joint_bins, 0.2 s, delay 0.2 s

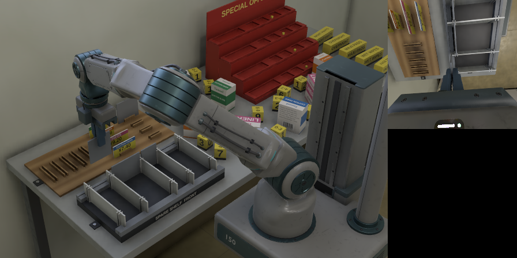R joints 17 46 -74 101 46 70 78, 265 -453 180, -1 -1 -100, 1 100 -1, 3. Torso joints 544. Base. Camera 965 611 1115, -57 -58 -58, -72 70 0

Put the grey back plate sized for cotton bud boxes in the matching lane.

131 133 135 133 135 120 124 0 129 128 128 128
